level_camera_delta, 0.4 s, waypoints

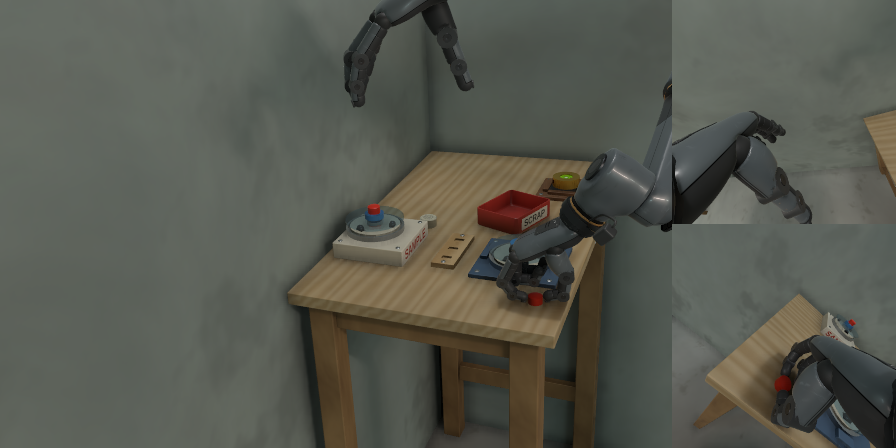R 248 609 1031, 1 100 1, -92 1 39, 10, tips 18 28 107, 26 65 109, 6 44 75, -13 40 67. L 64 217 853, 0 100 0, 100 0 0, 96, tips 17 13 122, 29 -106 123, 6 -107 125, -18 -107 121. Base. Camera 612, -4 41 91, 100 9 0

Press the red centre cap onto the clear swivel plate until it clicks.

R500503500500500500490t501505498i500494497m500500498r500500497 L500500500 B500500500
